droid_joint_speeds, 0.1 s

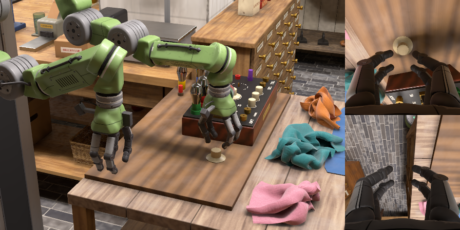R joints 10 -23 96 43 114 155 14, 472 -270 168, 0 0 -100, 0 100 0, 40, tips 18 -28 146, 18 28 146, -18 28 146, -18 -28 146. L joints -11 24 51 20 35 -117 35, 625 106 72, 2 7 -100, -97 26 0, 40, tips 19 28 147, 18 -28 147, -18 -28 146, -18 28 147. Torso joints 756. Base. Camera 1019 -1263 821, -33 84 -43, 93 37 0

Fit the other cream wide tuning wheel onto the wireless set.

[0.00, 0.00, 0.00, 0.00, 0.00, 0.00, 0.00, 0.68, 0.000, 0.000, 0.000, 0.000, 0.000, 0.000, 0.000, 0.000, 0.000, 0.000, 0.000, 0.000, -0.01, -0.06, -0.01, 0.03, -0.03, 0.06, -0.02, 0.68, 0.000, 0.000, 0.000, 0.000, 0.000, 0.000, 0.000, 0.000, 0.000, 0.000, 0.000, 0.000, 0.000, 0.000, 0.000, 0.00]
